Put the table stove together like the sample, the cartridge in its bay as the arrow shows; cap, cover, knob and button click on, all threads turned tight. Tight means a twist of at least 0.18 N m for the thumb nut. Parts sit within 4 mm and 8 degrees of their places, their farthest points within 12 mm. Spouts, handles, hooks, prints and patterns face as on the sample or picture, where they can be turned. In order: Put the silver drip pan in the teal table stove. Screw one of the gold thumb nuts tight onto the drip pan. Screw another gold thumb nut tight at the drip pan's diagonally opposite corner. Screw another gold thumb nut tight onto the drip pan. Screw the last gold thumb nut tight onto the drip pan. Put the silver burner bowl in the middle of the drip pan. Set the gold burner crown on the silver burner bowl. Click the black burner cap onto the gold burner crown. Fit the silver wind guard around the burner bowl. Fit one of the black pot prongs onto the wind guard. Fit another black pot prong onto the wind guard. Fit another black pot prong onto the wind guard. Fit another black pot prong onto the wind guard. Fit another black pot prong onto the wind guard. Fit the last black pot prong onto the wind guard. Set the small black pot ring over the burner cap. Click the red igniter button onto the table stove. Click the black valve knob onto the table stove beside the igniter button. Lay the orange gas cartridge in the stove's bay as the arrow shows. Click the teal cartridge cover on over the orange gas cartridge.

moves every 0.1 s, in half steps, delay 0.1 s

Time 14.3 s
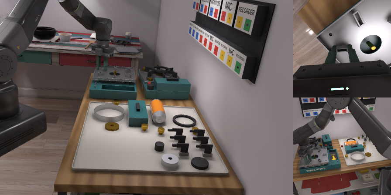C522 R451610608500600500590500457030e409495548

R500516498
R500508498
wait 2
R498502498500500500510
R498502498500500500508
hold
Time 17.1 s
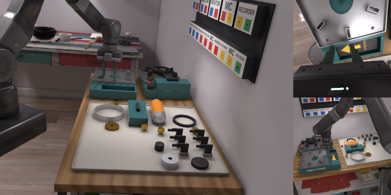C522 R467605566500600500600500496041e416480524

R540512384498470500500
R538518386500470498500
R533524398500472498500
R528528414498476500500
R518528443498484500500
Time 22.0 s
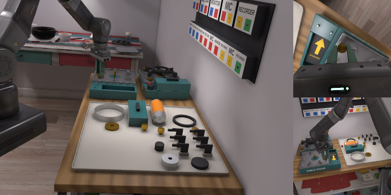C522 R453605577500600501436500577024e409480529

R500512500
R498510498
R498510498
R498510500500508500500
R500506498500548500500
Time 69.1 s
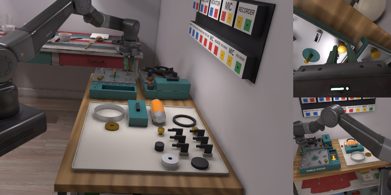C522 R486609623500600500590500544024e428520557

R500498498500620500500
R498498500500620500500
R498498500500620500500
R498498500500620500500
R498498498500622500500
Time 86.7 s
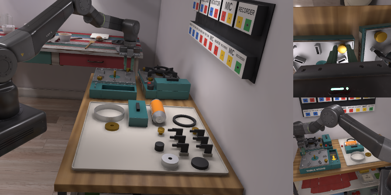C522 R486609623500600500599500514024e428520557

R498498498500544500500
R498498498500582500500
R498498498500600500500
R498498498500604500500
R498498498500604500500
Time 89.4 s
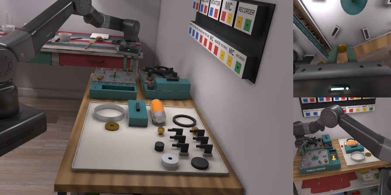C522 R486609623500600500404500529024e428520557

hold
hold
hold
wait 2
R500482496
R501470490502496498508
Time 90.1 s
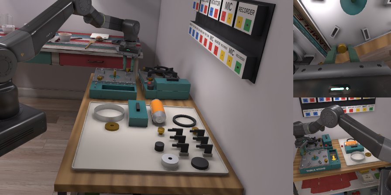C522 R486609623500600499405500530032e428520557

R506468468502488498500
R514476443500478500500
R524482413500466500500
R527486392500454500500
R530488376500450500500
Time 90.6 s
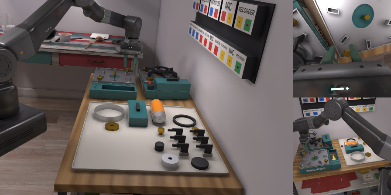C522 R490603608500600500400500510040e429506546

R533490372498448500500
R533494372498448500500
R533496374500448500500
R533496374500448500500
R533496372498448500500
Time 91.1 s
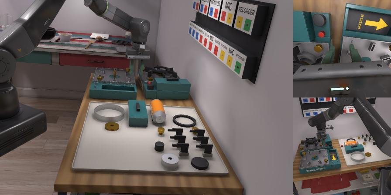C522 R499602574500600501407500462040e434493528

R533500372498448500500
R533502374498446500500
R531502374500446500500
R531502374500448500500
R533504372498448500500
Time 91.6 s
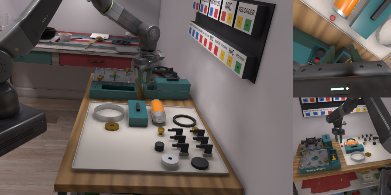C522 R509602540500600501436500423040e440487512

R533506374498448500500
R533508374500448498500
R531510374500448498500
R531514374498448500500
R530518378498448500500
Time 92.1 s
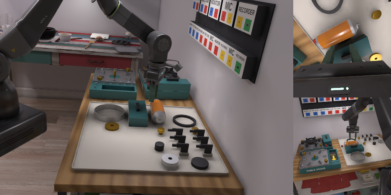C522 R519605506500600501479501402040e448487496

R528524386498452500500
R525528401498458500500
R517530433500472498500
R508528464500484498500
R501516486
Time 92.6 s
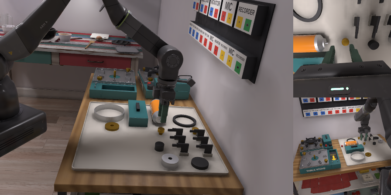C522 R526612481500600501515501401040e456492486

hold
R498498500
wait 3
R498498502
hold
hold
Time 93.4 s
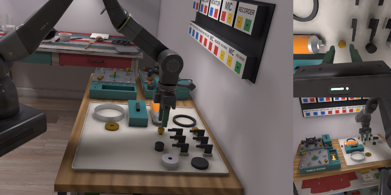C522 R526614481500600500517500401040e457493486

hold
R496514500
R496530500
R496538500
R498532500
R498518500
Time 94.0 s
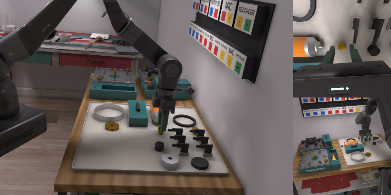C522 R525620481500600500517500401040e460497486

hold
hold
R498498500500500500460
hold
hold
hold
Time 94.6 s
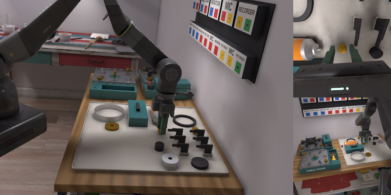C522 R525622481500600500517500401036e460497486

hold
hold
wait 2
R496478504500496500500
R493456510500490500500
R488442529500470500500
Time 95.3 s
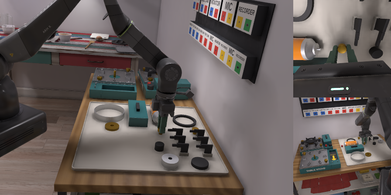C522 R525619481500600500519500402024e458494487

R481438551500448500500
R473444570500430500500
R469454578500420500500
R468464582500416500500
R468470584500416500500
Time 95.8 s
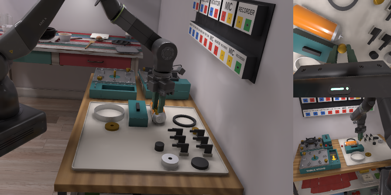C522 R519605498500600500569500428024e447486495

R468476584500416500500
R468480584500414500500
R468484584500414500500
R468486584500414500500
R468488584502414500500
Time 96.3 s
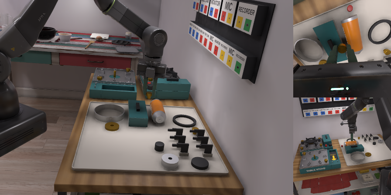C522 R511600520500600499600500499024e439483505

R468488584502414502500
R466490584500414500500
R466494584500414500500
R466496584502414500500
R468498582502416500500
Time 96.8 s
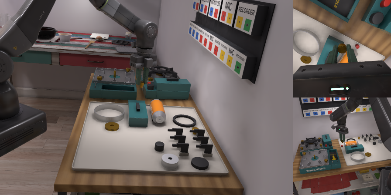C522 R502598543500600499569501572024e434484515

R468500582500416500500
R466502584500414500500
R466506586502414500500
R468508582502416500500
R471514576500422500500
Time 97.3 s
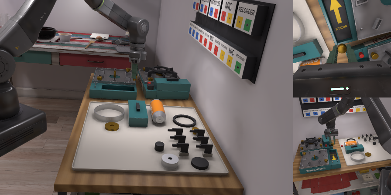C522 R494599566500600500497500600024e430488526

R473518566500430500500
R481520547502450500500
R488520525502472500500
R493512510500488500500
R498504502500496500500
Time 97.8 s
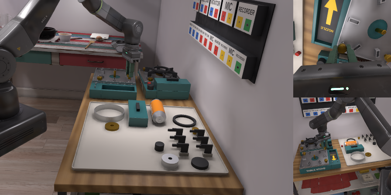C522 R489604579500600500452500588024e429492533

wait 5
R498498498
hold
hold
hold
R498504498
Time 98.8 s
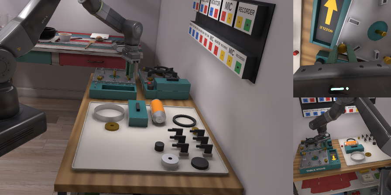C522 R489605579500600500451500587024e429492533

R496508498
R496512498
R498510500
R498510500
R498508500500508500500
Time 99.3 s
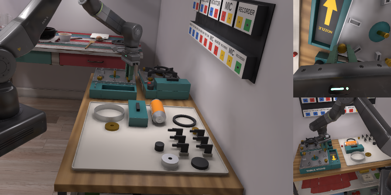C522 R489608579500600500451500587024e430494534

R498506498500548500500
R498500500500592500500
R498500500500614500500
R498500500500618500500
R498500500500618498500
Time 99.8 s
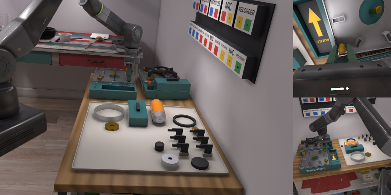C522 R489608579499600500527500596024e430494534

R498500500500618498500
R498500500500618500500
R500500500502618500500
R500500500500618500500
R500500500500618500500
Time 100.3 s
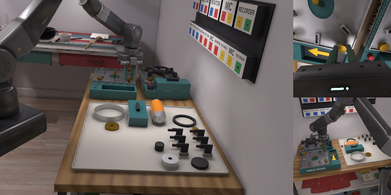C522 R489609579500600500598500520024e430494534

R500500500500616498500
R500500500500618498500
R500500500500618498500
R500500500500618498500
R500500500500618498500
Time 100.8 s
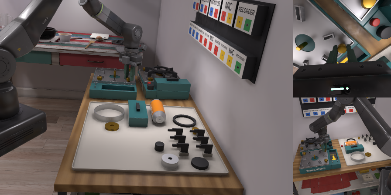C522 R489609579500600500563500422024e430494534

R500500500500618498500
R500500498500618498500
R500500498500618498500
R500500498500618500500
R500500498500618500500
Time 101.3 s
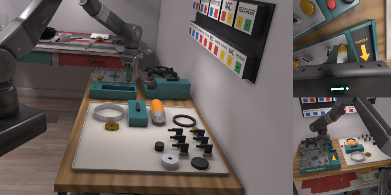C522 R489609579500600500459500409024e430494534

R500500498500618498500
R500500498500618500500
R498500498500618500500
R498500498500618500500
R498500498500618500500
